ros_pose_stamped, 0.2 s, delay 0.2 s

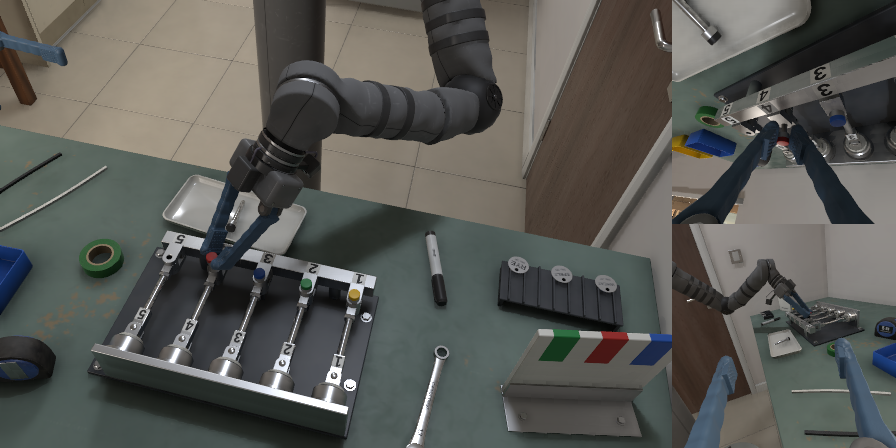R 451 -270 158, 16 98 -8, 99 -16 -2, 124. L 613 150 90, 51 -33 -79, 56 83 1, 14. Camera 1017 443 738, -61 -19 -77, -34 94 4
right_pose: {position: {x: 0.4510, y: -0.2702, z: 0.1583}, orientation: {x: -0.562, y: -0.471, z: -0.513, w: 0.446}}
right_gripper: {position: 0.1240}
left_pose: {position: {x: 0.6133, y: 0.1497, z: 0.0904}, orientation: {x: 0.278, y: 0.905, z: -0.089, w: 0.310}}
left_gripper: {position: 0.0140}

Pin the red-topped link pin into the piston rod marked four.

right_pose: {position: {x: 0.4509, y: -0.2701, z: 0.1582}, orientation: {x: -0.562, y: -0.472, z: -0.513, w: 0.446}}
left_pose: {position: {x: 0.6131, y: 0.1496, z: 0.0849}, orientation: {x: 0.278, y: 0.905, z: -0.089, w: 0.310}}
left_gripper: {position: 0.0251}
